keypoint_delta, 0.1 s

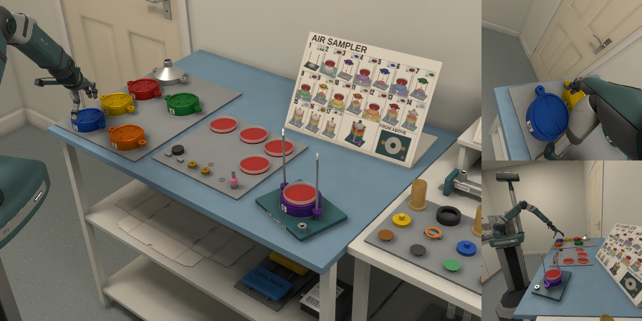R -553 1015 1830, 0 100 -1, 18 1 98, 96, tips 15 -29 113, 21 122 114, 4 122 115. Base. Camera 1085, -3 56 83, 100 6 0

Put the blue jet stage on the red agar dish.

R499509499501500500501499500t500500500i500500500m500500500 B500500500
